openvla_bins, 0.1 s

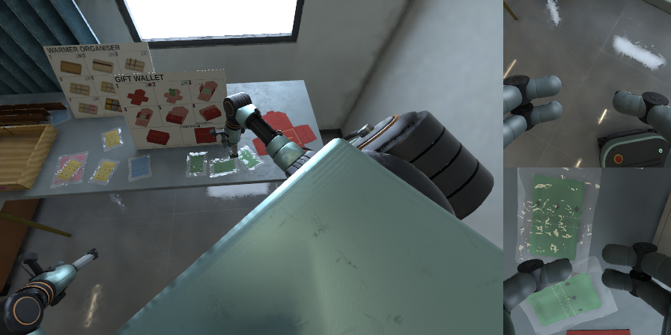R -92 -69 864, -21 55 81, -36 -81 46, 23, tips 0 -21 129, 12 20 130, -12 19 131. L -468 249 565, -30 -2 96, 86 -44 26, 40, tips 0 29 130, 12 -28 131, -12 -28 131. Base. Camera 1548, 0 -50 -87

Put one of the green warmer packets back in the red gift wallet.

123 130 127 128 126 122 46 128 128 128 128 128 128 128 128 128 128 128 128 128 128 128 81 128 128 128 128 128 128 128 128 128 128 128 128
